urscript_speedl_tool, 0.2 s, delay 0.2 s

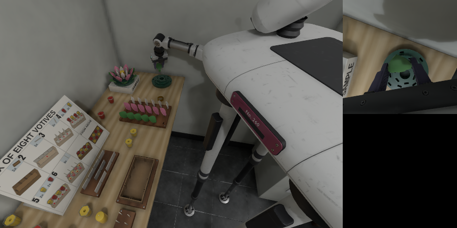R -96 655 1080, -9 96 25, 93 -1 37, 46. Base. Camera 768, 0 74 67, 100 0 0

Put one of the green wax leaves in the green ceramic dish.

speedl(in_tool([0.001, 0.000, 0.048, -0.01, 0.00, 0.05]), a=5)
rq_move(153)
set_base([0.000, 0.000, 0.00])
